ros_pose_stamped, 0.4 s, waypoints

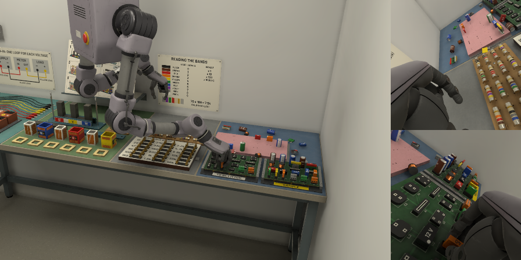R 365 -329 28, 13 -5 -99, 67 -73 13, 4, tips 15 38 123, 21 58 126, 5 57 125, -12 43 56, -28 40 51. L 372 215 157, 0 0 -100, -82 58 0, 23, tips 15 -20 124, 23 -72 126, 5 -43 74, -11 -40 66, -27 -38 59. Base. Camera -566 -1413 844, 53 74 -42, 82 -57 3
right_pose: {position: {x: 0.3651, y: -0.3291, z: 0.0279}, orientation: {x: 0.929, y: 0.365, z: 0.052, w: 0.048}}
right_gripper: {position: 0.0042}
right_thumb: {thumb_x: 0.0147, thumb_y: 0.0383, thumb_z: 0.1229}
right_index: {index_x: 0.0214, index_y: 0.0577, index_z: 0.1261}
right_middle: {middle_x: 0.0050, middle_y: 0.0573, middle_z: 0.1254}
right_ring: {ring_x: -0.0118, ring_y: 0.0426, ring_z: 0.0556}
right_little: {little_x: -0.0277, little_y: 0.0400, little_z: 0.0507}
left_pose: {position: {x: 0.3722, y: 0.2155, z: 0.1573}, orientation: {x: -0.459, y: 0.888, z: -0.001, w: 0.000}}
left_gripper: {position: 0.0231}
left_thumb: {thumb_x: 0.0146, thumb_y: -0.0198, thumb_z: 0.1239}
left_index: {index_x: 0.0228, index_y: -0.0724, index_z: 0.1256}
left_middle: {middle_x: 0.0050, middle_y: -0.0435, middle_z: 0.0738}
left_ring: {ring_x: -0.0113, ring_y: -0.0400, ring_z: 0.0659}
left_little: {little_x: -0.0270, little_y: -0.0375, little_z: 0.0592}
base: {forward: 0.0000, left: 0.0000, turn_left: 0.000}

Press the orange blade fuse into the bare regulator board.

right_pose: {position: {x: 0.3649, y: -0.3288, z: 0.0272}, orientation: {x: 0.929, y: 0.364, z: 0.052, w: 0.048}}
right_gripper: {position: 0.0163}
right_thumb: {thumb_x: 0.0147, thumb_y: 0.0315, thumb_z: 0.1238}
right_index: {index_x: 0.0220, index_y: 0.0636, index_z: 0.1253}
right_middle: {middle_x: 0.0050, middle_y: 0.0636, middle_z: 0.1254}
right_ring: {ring_x: -0.0117, ring_y: 0.0411, ring_z: 0.0601}
right_little: {little_x: -0.0272, little_y: 0.0384, little_z: 0.0542}
left_pose: {position: {x: 0.3721, y: 0.2156, z: 0.1570}, orientation: {x: -0.459, y: 0.888, z: -0.001, w: 0.000}}
left_gripper: {position: 0.0232}
left_thumb: {thumb_x: 0.0147, thumb_y: -0.0197, thumb_z: 0.1239}
left_index: {index_x: 0.0232, index_y: -0.0724, index_z: 0.1256}
left_middle: {middle_x: 0.0050, middle_y: -0.0435, middle_z: 0.0739}
left_ring: {ring_x: -0.0115, ring_y: -0.0400, ring_z: 0.0660}
left_little: {little_x: -0.0273, little_y: -0.0375, little_z: 0.0593}
